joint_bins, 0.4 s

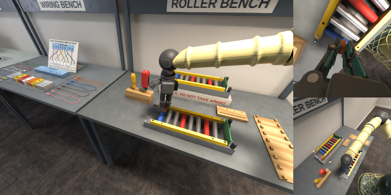R joints 122 24 70 111 116 76 -23, 613 48 140, -1 -1 -100, -98 -19 1, 17. Torso joints 529. Base. Camera 134 21 542, 77 20 -61, 25 -97 0

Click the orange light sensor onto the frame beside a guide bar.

135 102 125 133 135 111 207 0 128 128 128 128
